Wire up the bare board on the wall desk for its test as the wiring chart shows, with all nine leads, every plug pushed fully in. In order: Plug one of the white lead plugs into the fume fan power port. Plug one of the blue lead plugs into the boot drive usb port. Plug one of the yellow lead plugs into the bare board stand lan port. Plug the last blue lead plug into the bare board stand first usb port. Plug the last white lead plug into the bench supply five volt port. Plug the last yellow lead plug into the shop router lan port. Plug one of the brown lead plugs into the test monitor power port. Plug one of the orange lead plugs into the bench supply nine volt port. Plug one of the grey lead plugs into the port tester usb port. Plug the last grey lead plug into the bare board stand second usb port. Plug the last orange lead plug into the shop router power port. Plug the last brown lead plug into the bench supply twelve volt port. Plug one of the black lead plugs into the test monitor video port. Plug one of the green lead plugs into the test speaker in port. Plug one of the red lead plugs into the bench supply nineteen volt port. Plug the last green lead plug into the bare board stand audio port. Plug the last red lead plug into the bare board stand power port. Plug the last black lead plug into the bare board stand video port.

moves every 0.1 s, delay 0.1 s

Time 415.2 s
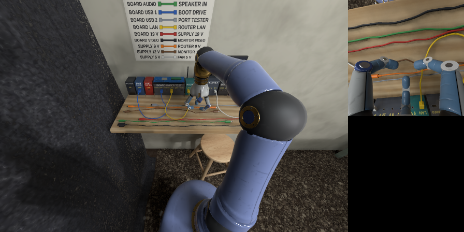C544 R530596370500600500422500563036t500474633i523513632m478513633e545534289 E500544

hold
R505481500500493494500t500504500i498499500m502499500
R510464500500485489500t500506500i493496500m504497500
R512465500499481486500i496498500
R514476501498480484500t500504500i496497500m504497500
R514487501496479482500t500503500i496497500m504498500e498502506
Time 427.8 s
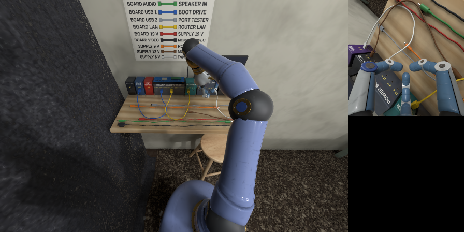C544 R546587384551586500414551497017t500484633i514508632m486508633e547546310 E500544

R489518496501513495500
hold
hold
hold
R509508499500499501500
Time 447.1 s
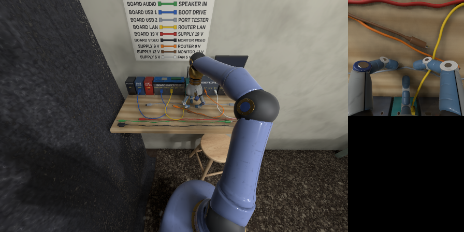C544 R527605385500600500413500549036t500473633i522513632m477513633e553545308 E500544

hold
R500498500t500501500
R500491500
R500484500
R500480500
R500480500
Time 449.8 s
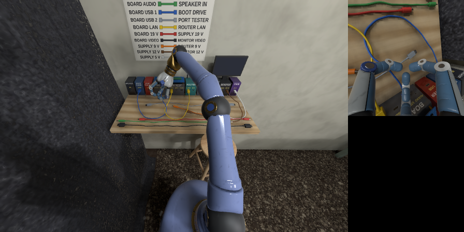C544 R474595390448584484434473571016t500483632i514508632m486508633e538563328 E500544

hold
hold
R491508499500495500500
R483516498500490499500
R483519498500490499500
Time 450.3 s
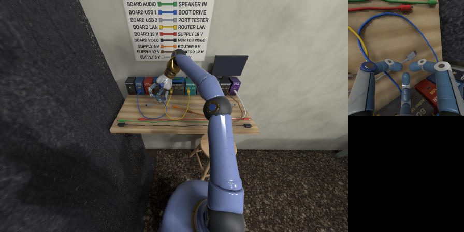C544 R471598390448584481431473567016t500483632i514508632m486508633e535566330 E500544

R488516498501493500500
R493515498
R496512499500499500500t500503500i498499500m502499500
R498506499t500505500i496498500m504498500
R497504500m504497500
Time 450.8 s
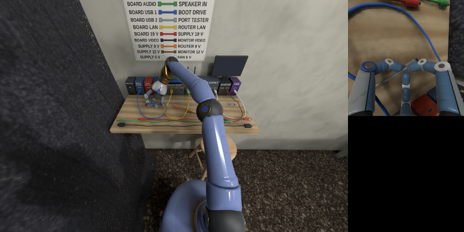C544 R467605389451584477425473561014t500485632i513507632m487508633e533568332 E500544

R497503500t500504501i496498500m504497500
R497503500t500504501i496498500m504497500
R496503500t500504501i496498500m504497500
R496503499t500500499i499500500m501499500
Rt500504497i494497497m506497496
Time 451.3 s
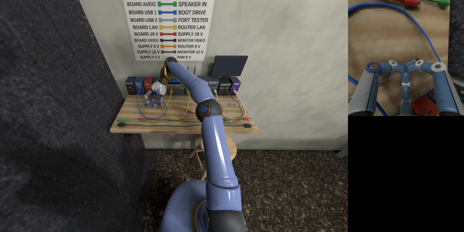C544 R466605389451584477425473561004t500490633i509505633m491505633e532569332 E500544

R498502499
R498498499t500505497i494497496m507496495
R498492500i494497497
R500484500t500505496i495497497m507495494
R501481500t500506496i495497497m508495494
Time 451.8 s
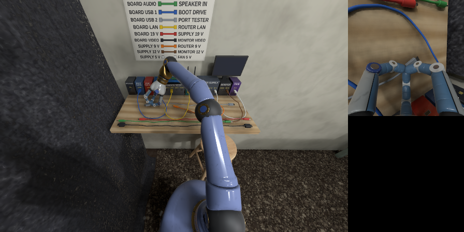C544 R465604388451584477425473561001t500491633i506503630m492505633e531569331 E500544

R500488499i494497496m509494493
Rt500507496i494496496
R500499500t500507495i493496495m510493492
Rt500508494m511493491
Ri492496494
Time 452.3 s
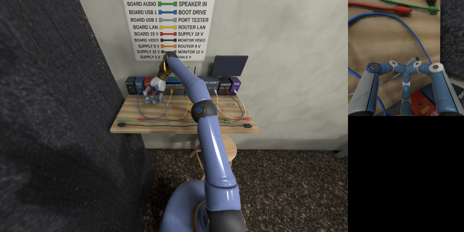C544 R465599388451584477425473561001t500491633i505503631m492505633e528569331 E500544

hold
R499497499
R491485493500503499500
R484471484499505497500
R484464472499507496500
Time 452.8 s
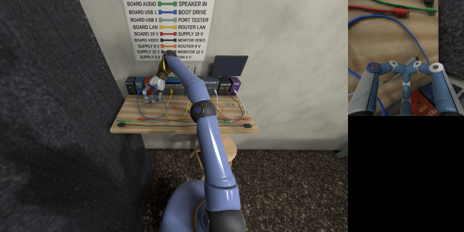C544 R463594386451584478427474563000t500491633i505503631m492506633e524567329 E500544

R487465465500507496500i492495494
R489464464500507497500
R487466469499507497500t500509493i490494492m513492489
R486467470499507497500t500508494i492495494m511492490
R487468470499507497500t500509493i490495492m513492489
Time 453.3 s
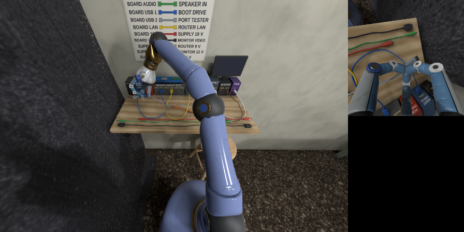C544 R455575369455588484434480573000t500491633i505503630m492506633e525552316 E500544

R489471471499508497500t500508494i492495494m511492490
R491475475499509497500m511493491
R495487488500514495500
R499500505500519493500
R502509517500523493500
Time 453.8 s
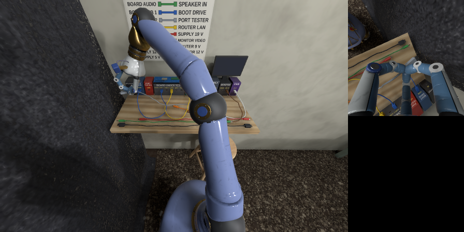C544 R451564359459591492450485585000t500491633i505503630m492505633e521546309 E500544

R502515524500526493500
R502516526501526494500
R501517527502527495500t500510493i490495492m513492489
R502517528503528496500i489494492m514491488
R501517529504527497500t500511492i489493491m515490487
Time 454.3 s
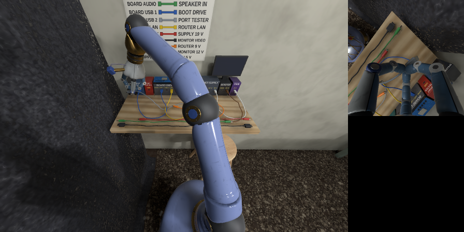C544 R452572372471595510494488599000t500491633i505503630m492506633e516548309 E500544

R500517529505527498500
R499517529506527499500i488493491
R498517529507528500500
R499517527507527501500
R505517520508527502500e502495495
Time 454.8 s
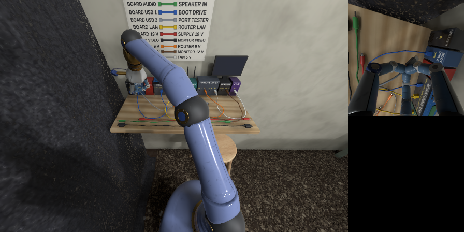C544 R452582388484594530543479588000t500491633i505503631m493505634e511551311 E500544

R511517512509527503500e511486487
R514516507509526504500e512482482
R513517506509524505500e507485483
R511516508508520505500
R508514510506515504500
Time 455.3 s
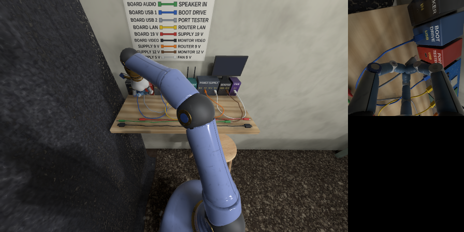C544 R457590395496588547577473557000t500491633i505503631m492505634e514546305 E500544

R505512514504508502500
R502509515
R500505510t500510493i490494492m513491489
R500502503500500500500t500509494i492495494m511493491
hold
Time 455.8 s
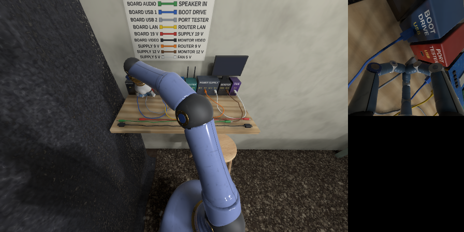C544 R460596401500585552585473544000t500491633i505503631m492505634e513547306 E500544

hold
R500500503503502500500
R500500507506504500500
R500500507505503500500
R501500505503502500500
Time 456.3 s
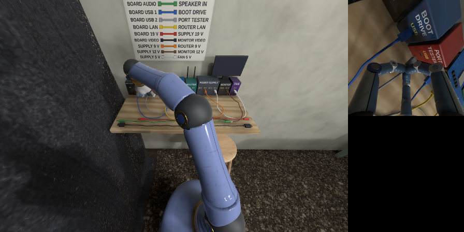C544 R460596403502582557587471540000t500491633i505503631m492505634e512547306 E500544

R501500506
R500500506
R500500506501500500500
R501501508502500499500t500510493i490495492m513492489
R502501509503500500500t500511492i489494491m514491488
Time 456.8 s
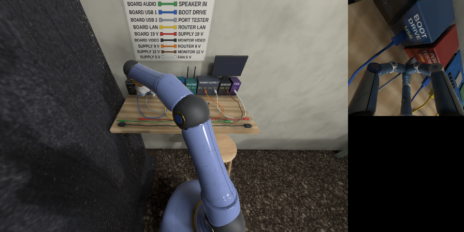C544 R460596406503581559587469538000t500491633i505503631m492505634e511548307 E500544

R502501510504500500500t500512491i488493490m516490486
hold
hold
hold
hold
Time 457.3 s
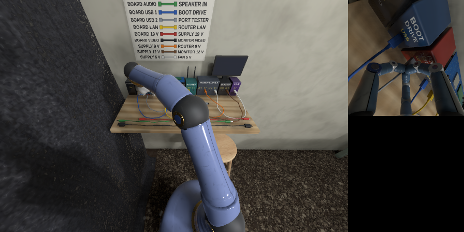C544 R460596408503579561587468537000t500491633i505503631m492504634e511548307 E500544

R501500501
R500499499
R500498498t500508494i492496494m511494490
R500497497t500501497i501501499m503498496
R500492494t500496499i506504501m497502498
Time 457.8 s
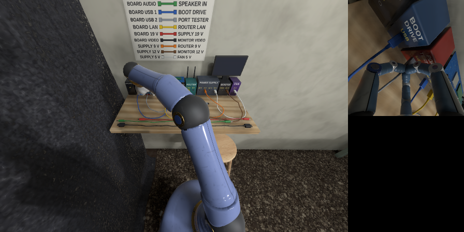C544 R460596407503579562587468537001t500491633i505503631m492505634e511548306 E500544

R501485491t500495500i507504502m495502499
R503477487500498498500t500495500i505503502m495502500
R506474485498496495500i503502501
R513478484495490489500t500497500i503502500m497502500
R522486485493484483500m498501500
